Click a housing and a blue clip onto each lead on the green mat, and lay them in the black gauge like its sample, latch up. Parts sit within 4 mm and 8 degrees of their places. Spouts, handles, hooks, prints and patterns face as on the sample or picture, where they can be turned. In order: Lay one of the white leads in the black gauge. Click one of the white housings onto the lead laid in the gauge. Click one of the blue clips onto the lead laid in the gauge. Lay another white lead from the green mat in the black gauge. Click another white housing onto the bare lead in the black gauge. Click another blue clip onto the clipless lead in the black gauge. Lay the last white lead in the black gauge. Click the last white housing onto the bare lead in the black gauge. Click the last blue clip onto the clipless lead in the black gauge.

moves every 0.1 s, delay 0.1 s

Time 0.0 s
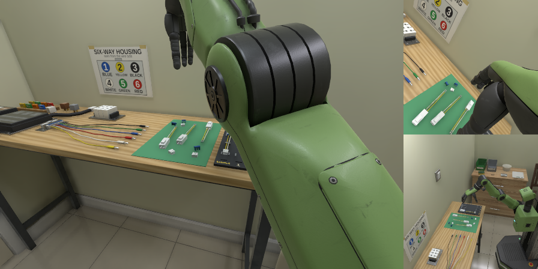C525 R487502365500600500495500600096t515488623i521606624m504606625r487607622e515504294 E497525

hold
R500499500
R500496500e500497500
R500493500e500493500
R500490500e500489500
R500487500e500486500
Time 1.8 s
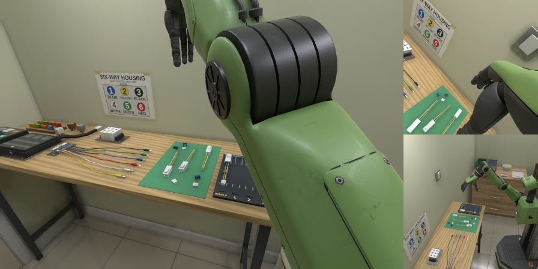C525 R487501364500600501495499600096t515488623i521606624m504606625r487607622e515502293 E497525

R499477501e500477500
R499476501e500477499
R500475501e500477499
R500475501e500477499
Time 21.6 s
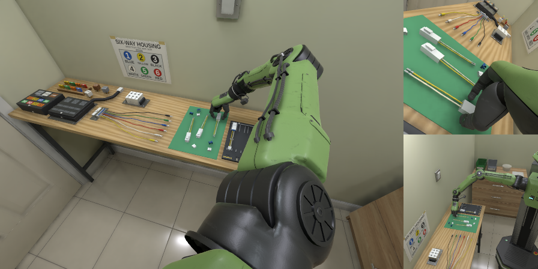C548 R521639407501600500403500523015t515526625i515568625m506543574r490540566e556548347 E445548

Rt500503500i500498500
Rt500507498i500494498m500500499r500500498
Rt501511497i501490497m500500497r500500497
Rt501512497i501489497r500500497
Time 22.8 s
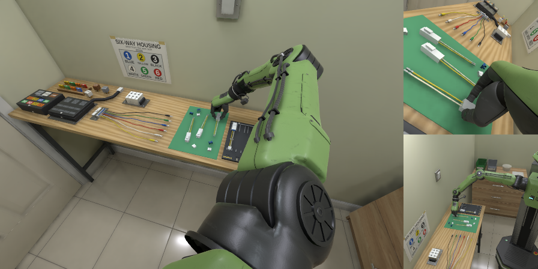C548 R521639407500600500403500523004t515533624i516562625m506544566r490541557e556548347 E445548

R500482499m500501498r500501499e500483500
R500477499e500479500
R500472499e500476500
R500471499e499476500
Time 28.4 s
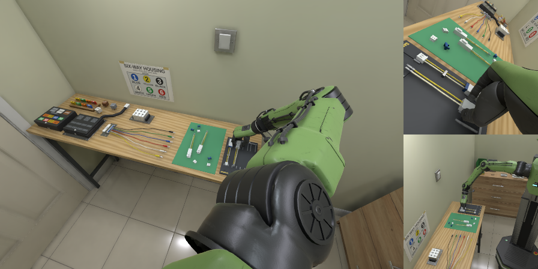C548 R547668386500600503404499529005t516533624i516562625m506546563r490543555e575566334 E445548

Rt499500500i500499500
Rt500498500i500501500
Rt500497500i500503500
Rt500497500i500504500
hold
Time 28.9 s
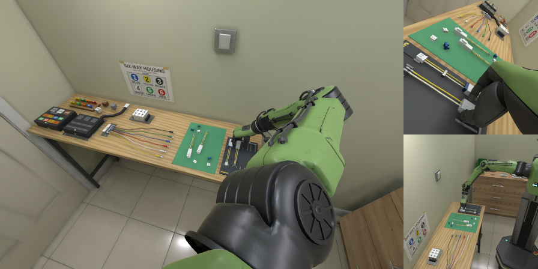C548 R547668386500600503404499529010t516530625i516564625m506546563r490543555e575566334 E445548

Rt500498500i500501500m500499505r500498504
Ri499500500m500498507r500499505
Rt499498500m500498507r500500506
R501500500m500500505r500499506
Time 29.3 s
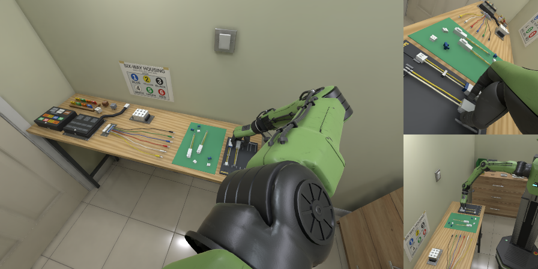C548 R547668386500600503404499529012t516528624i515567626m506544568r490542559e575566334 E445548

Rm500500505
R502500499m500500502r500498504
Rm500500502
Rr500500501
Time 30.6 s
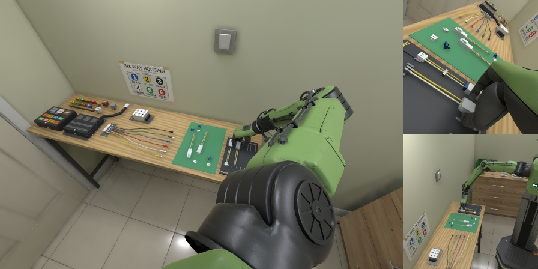C548 R548668386500600503404499529014t515526624i515567626m506543574r490540566e576566333 E445548

R500484500t500501500e500485500
R500481499e500482500
R499484499e500485500
hold
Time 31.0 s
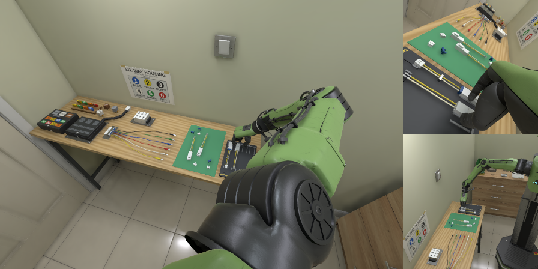C548 R548668386500600503404499529014t515526624i515567626m506543574r490540566e576566333 E445548

R500499500
hold
hold
hold
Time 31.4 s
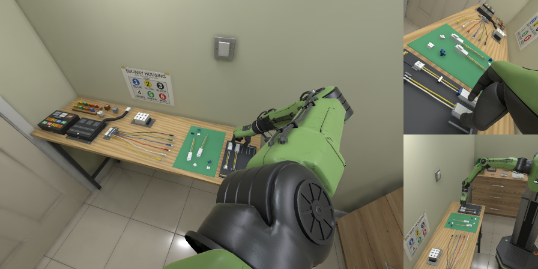C548 R548668386500600503404499529013t515526624i515567626m506543574r490540566e576566333 E445548

hold
Rt500496501i500506501
Rt500485502i499518502
Rt500472501i500530500
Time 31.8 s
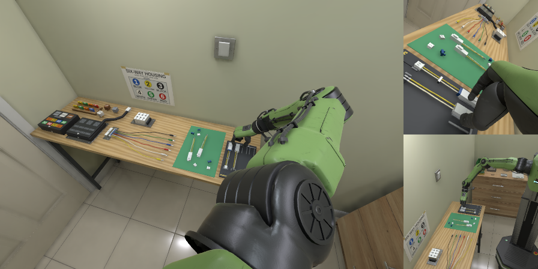C548 R548668386500600503404499529023t515521625i515574627m506543574r490540566e576566333 E445548

Rt500468498i500530497
Rt500476496i501520496
Rt500488497
hold
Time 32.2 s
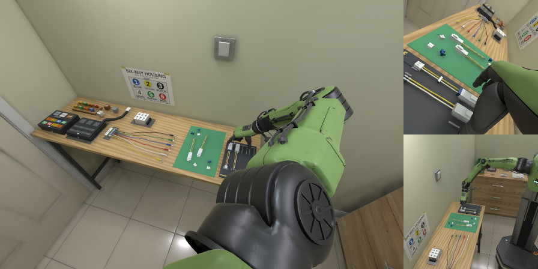C548 R548668386500600503404499529068t515490624i515604624m506543574r490540566e576566333 E445548

hold
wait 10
R493498498499497500500t500510502i500489502
R486495495499493501500t500516501i499482497
R478492493499489501500t500515498i500484495
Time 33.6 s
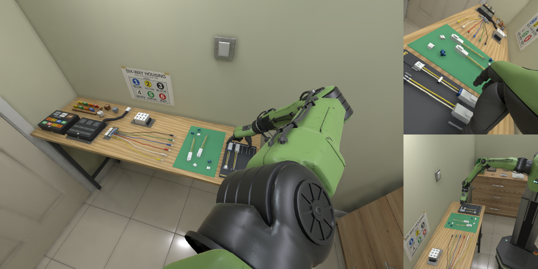C548 R546667386500600503403499526062t515493624i515598625m506543574r490540566e574565335 E445548

R472490491498486501500t500511493i500487486
R467488489498484501500t500511486i501488486
R465487489498483502500t501510485i501489490
R464486488498483502500t501511489i501490496
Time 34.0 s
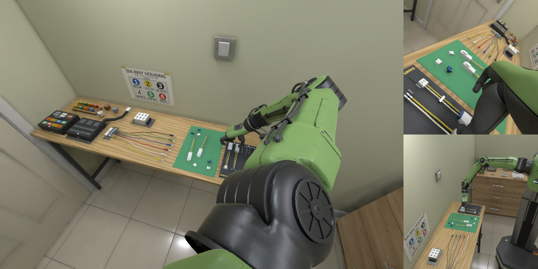C548 R534663382498600500400498505033t515512614i516577610m506543574r490540566e569559340 E445548

R465485487499482501500t501512495i501490499
R465484486499482501500i501495500
R464484485499482502500t501509500i500495500
R464484485499483502500t500498499i500498499
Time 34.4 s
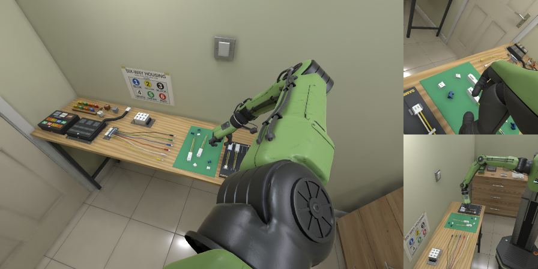C548 R519657376496600498402496479016t516525607i517567608m506543574r490540566e560553346 E445548

R465483485499482502500t500496500i500498500
R465482484499482502500t501500500
R466482484500483502500t501503500
R470483485500485501500t500505500
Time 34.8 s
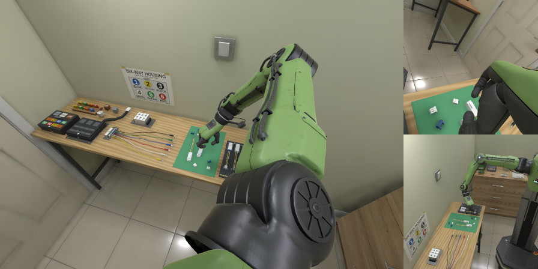C548 R504650369495600496411493454014t517525607i517565608m506543574r490540566e549545350 E445548

R474484486500486501500t499501499i500498499
R480487489500489501500t500503499i501496499m500500499r500500499
R486491492500492501500t500499500i500499500m500500501r500500501
R493495495t500502499i500498499m500500499r500500499
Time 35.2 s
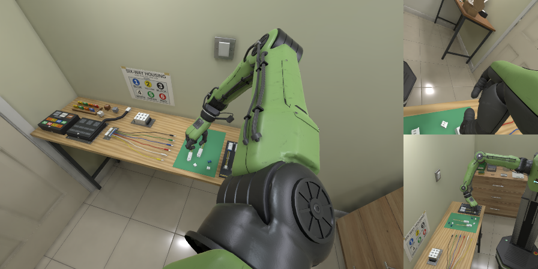C548 R494644364494600495421493439010t517528606i518563607m506543573r490540565e541540352 E445548

Rt500501501i499502501m500500501r500500501
R500500500500500500500
hold
hold
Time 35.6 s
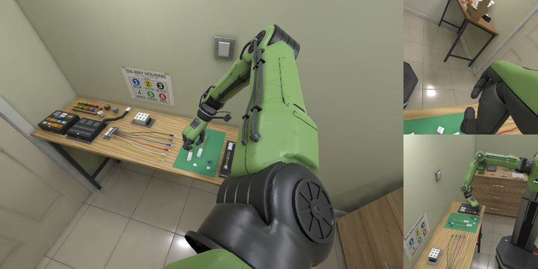C548 R492643364494600495423492437009t517529607i517565608m506543574r490540566e541540352 E445548

R500504500e500505500
R500511500e500512500
R500519500e500519500
R500525500e500522500
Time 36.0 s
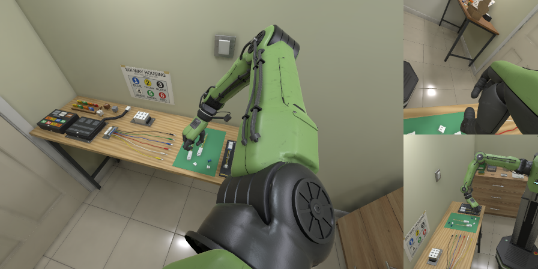C548 R492643364494600495423492437009t517529607i517565608m506543574r490540566e541540352 E445548

R499529500e500524500
R499527500e500523500
R499525500e500523500
R499523501e500522500
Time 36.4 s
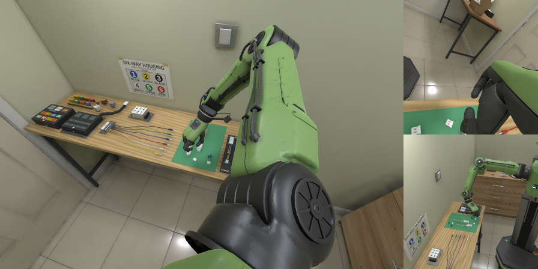C548 R493644363495600496422493437009t517529607i517565608m506543574r490540566e541540352 E445548

R499523501e500522500
R499524501e500522500
R499522501e500522500
R499516501e500520500
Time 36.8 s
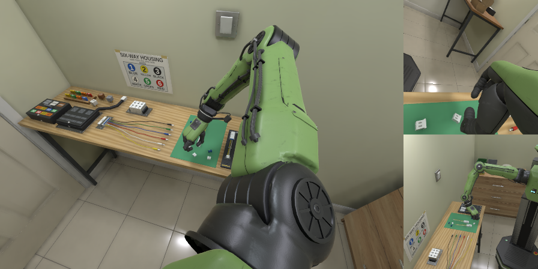C548 R493644363495600496423493437009t517529607i517565608m506543574r490540566e541540352 E445548

R499508500e500511500
hold
R500499499
hold
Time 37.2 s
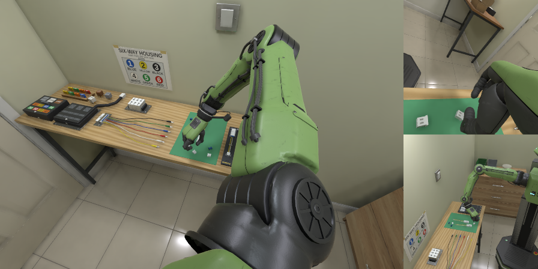C548 R492643364494600495423492437009t517529607i517565608m506543574r490540566e541540352 E445548

hold
hold
R500504500e500505500
R500512500e500512500
R500520500e500519500
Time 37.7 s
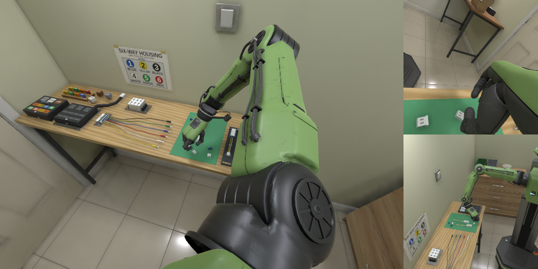C548 R492643364494600495423492437009t517529607i517565608m506543574r490540566e541541352 E445548

R500524500e500522500
R499523500e500523500
R499518500e500519500
R499509500e500510500
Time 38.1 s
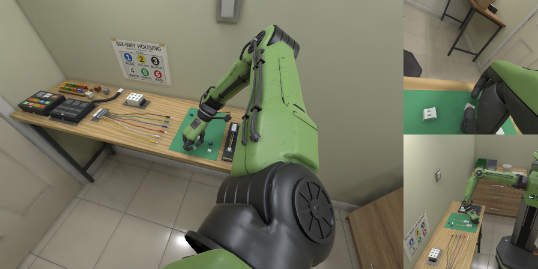C548 R492643363494600495423492437009t517529607i517565608m506543574r490540566e541541352 E445548

R500502500
hold
Rt500499500
hold
Rt500502501i500497500
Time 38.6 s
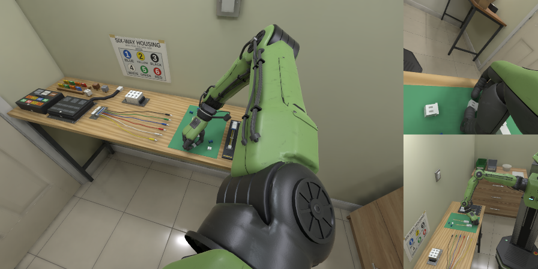C548 R492643364494600495423492437009t517530606i517565608m506543574r490540566e541540352 E445548

Rt500504501i501494500
hold
Rt500503500i501494499
Rt500502500i500494499
Rt500498500i500499499
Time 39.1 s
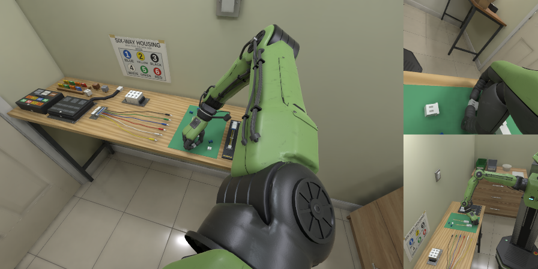C548 R492643364494600495423492437003t517533606i518558608m506543574r490540566e541540352 E445548

Rt501501499i501497498m500500498r500500498
Rt501504498i501495497m500500497r500500497
Rt501506498i501494497m500500497r500500497
Rt500506498i501493497m500500497r500500497
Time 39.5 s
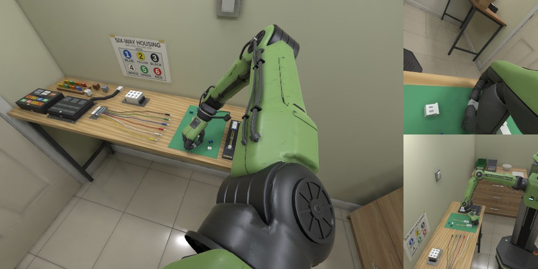C548 R492643364494600495423492437002t518533606i519558608m506543572r490540564e541540352 E445548

Rm500500497r500500497
Rm500500497r500500497
Rm500500497r500500497
hold
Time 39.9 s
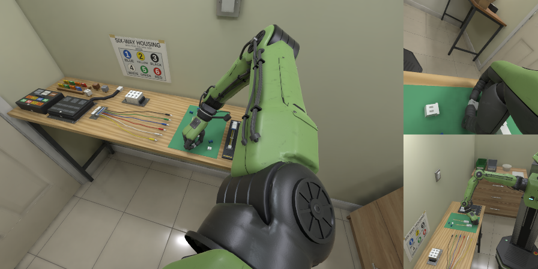C548 R492643364494600495423492437002t517534606i518558608m507543568r490540560e541540352 E445548

R500497500m500500497r500501497
R500492500e500492500
R500485499t501506497m500500497r500501498e500485500
R500478499e500480500
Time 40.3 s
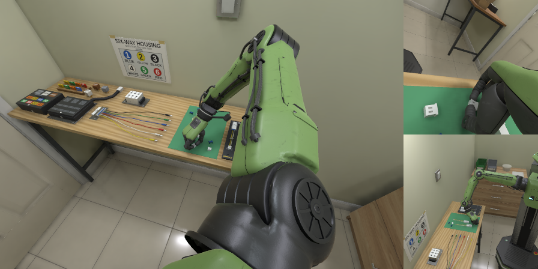C548 R492643364494600495423492437002t517534606i518558608m507544565r490541557e541539352 E445548

R500472499m500501498r500501499e500477500
R500471500e500476500
R501473499e500477500
R501475499e500478500
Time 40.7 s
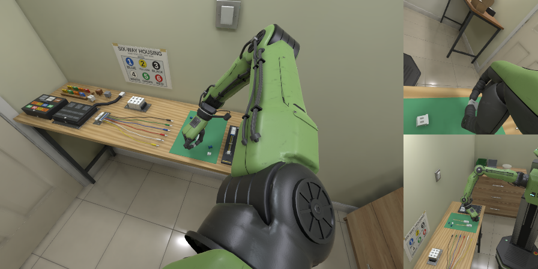C548 R492642364494600494423491437002t518534606i518558608m507544563r490542556e541538352 E445548

R501475499e500478500
R501476499e500478500
R501475498e500478500
R501476498e500478500
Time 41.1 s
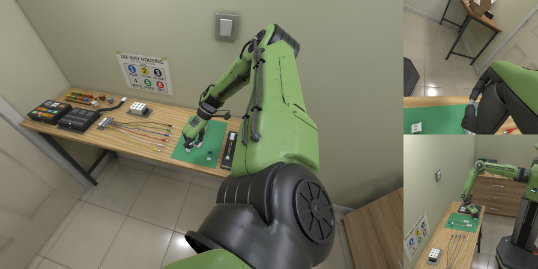C548 R492642364494600494423491437002t518534606i518558608m507545563r490542556e541538352 E445548

R501476499e500478500
R501479499e500478500
R501485499e500482500
R501493499
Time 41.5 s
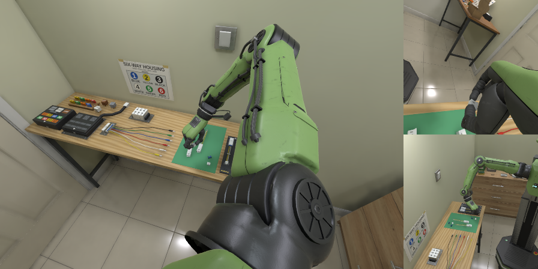C548 R492642364494600494423492437002t518534606i518558608m507545563r490542556e541539352 E445548

hold
hold
hold
hold
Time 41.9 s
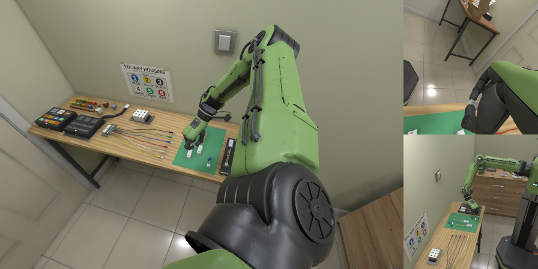C548 R492643364494600495423492437002t518534606i518558608m507545563r490542556e541540352 E445548

hold
B500500492
B500500476
B500500457
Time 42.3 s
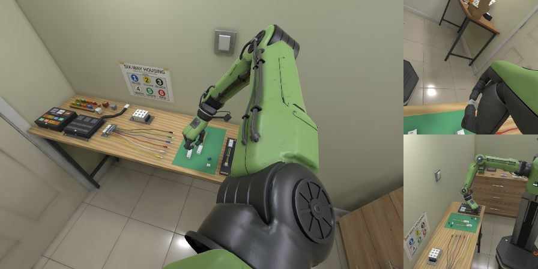C548 R492643364494600495423492437002t518534606i518558608m507545563r490542556e543540352 E445548

R502500499 B500500444
R503500499 B500500442
B500500450
R499499500 B500500466
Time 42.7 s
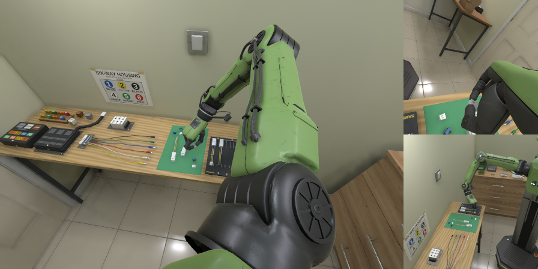C548 R492643364494600494423492437002t518534606i518558608m507545563r490542556e542540351 E445548

B500500485
R497499499
hold
hold
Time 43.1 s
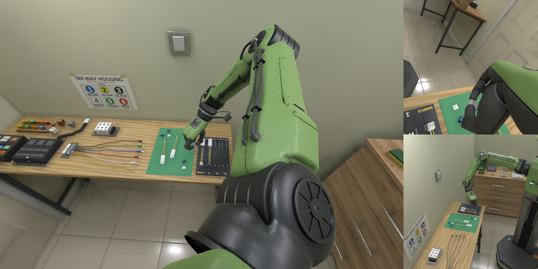C548 R492643363494600495423492437002t518534606i518558608m507545563r490542556e541540352 E445548

hold
hold
R503504499500503500500
R506510498500507500500
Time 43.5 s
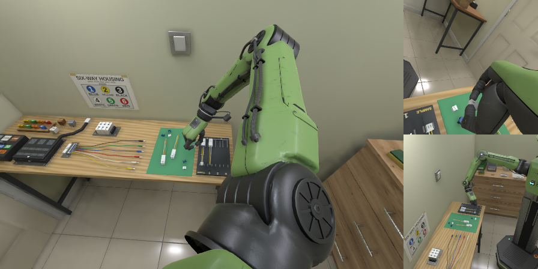C548 R492643364494600495423492437002t518534606i518558608m507545563r490542556e541540352 E445548

R509515496500512500500
R512519495500514500500
R514521494500516500500
R514522494500518500500
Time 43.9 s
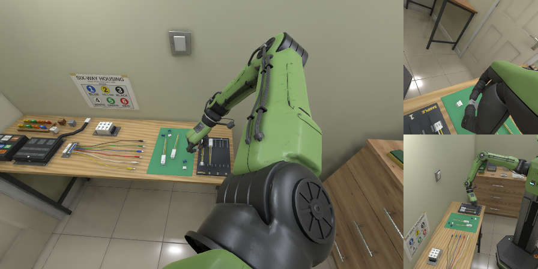C548 R497650362493600496413492452002t518534606i518558608m507545563r490542556e550546350 E445548

R515523494500519500500
R515522493501518500500
R515522493501518500500
R514520493500518500500t499506496m500501500r500501500
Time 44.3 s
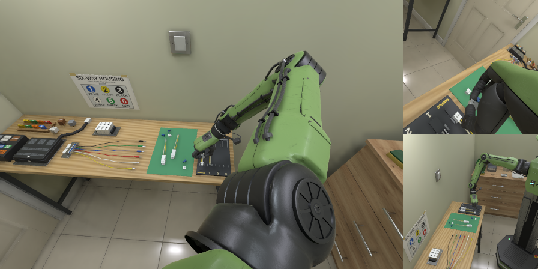C548 R503659359492600498403492477002t518534606i518558608m507545563r490542556e563554344 E445548

R513518494500516499500
R511516495501514499500
R509512496501511500500
R506508497500508500500
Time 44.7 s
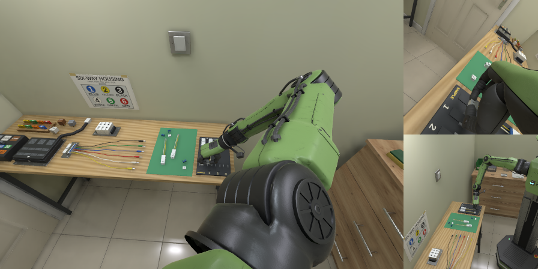C548 R508667357493600500400493500003t517534606i518558608m507545563r490543556e571562338 E445548

R503505498
R501502499
hold
hold
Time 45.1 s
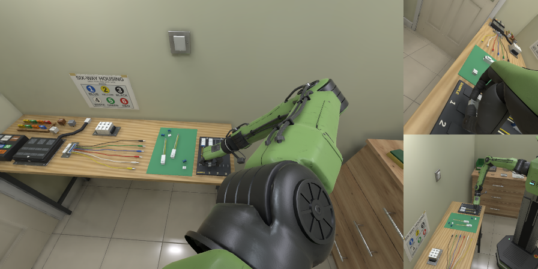C548 R510668356493600500400493505003t517534606i518558608m507545563r490543556e573563337 E445548

R500499500500501500500
hold
R500500500500501500500
R499502500500503500500
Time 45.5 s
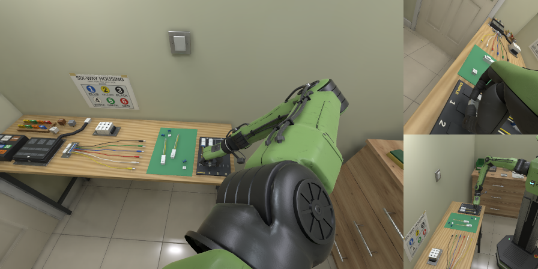C548 R510669356493600500400493506003t517534606i518558608m507545563r490543556e573563336 E445548

R499502500500506500500
R499502500500506500500
R500501499500504500500
R500501499500502500500
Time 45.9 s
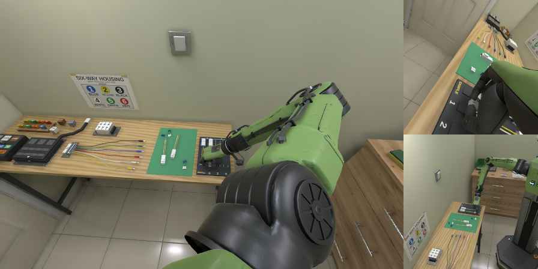C548 R509669356493600501401493513003t517534606i518558608m507545563r490543556e574565335 E445548

hold
hold
hold
R500502500
R500507500e500507500
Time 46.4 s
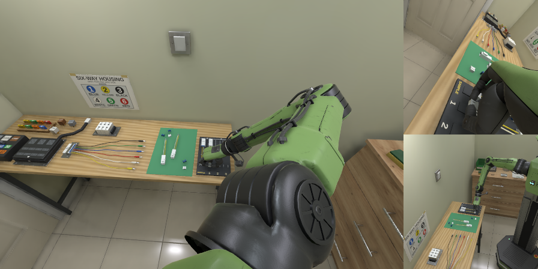C548 R510670356493600501401493514003t517534606i518558608m507545563r490543556e575565334 E445548

R500512500e500512500
R499512500e499512501
R499507500
hold
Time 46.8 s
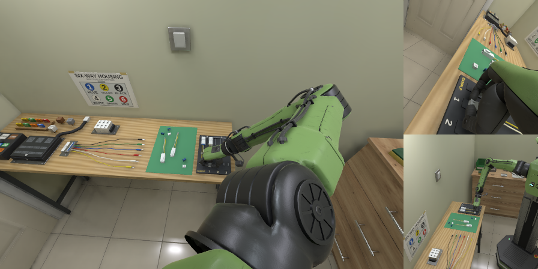C548 R509670356493600501401493514003t517534606i518558608m507545563r490543556e574565335 E445548

Rt501505497
R501500500
hold
hold
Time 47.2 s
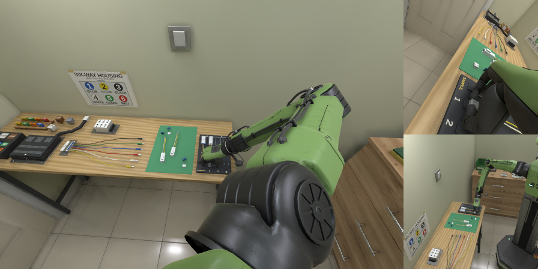C548 R509669356493600501401493514003t517534606i518558608m507545563r490543556e574565335 E445548

R501500501
R502500502
R502500504501501500500
R502501505
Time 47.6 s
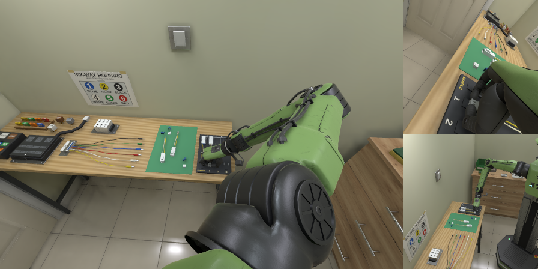C548 R510669357493600501401493514003t517534606i518558608m507545563r490543556e574565335 E445548

hold
hold
hold
R499501501501501500500
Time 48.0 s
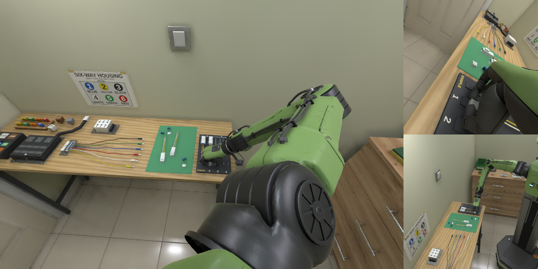C547 R510669358493600502401492515003t517534606i519558608m507545563r490543556e575565335 E445548

hold
hold
R499501503
R499501504501501500500
